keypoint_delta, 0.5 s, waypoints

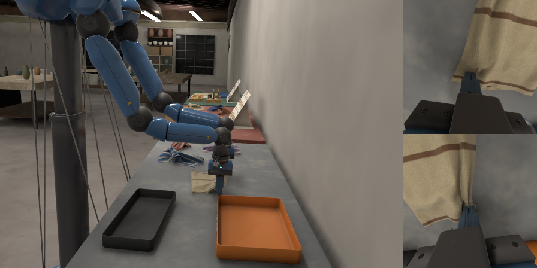R 90 529 1308, 0 100 0, 100 0 -5, 1. L 119 527 1530, -1 100 0, -100 -1 6, 0. Base. Camera 1342, 1 22 98, 100 -4 0

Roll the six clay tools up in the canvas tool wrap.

R500502500505499499496499500 L513491503462497502525500498 B500500500
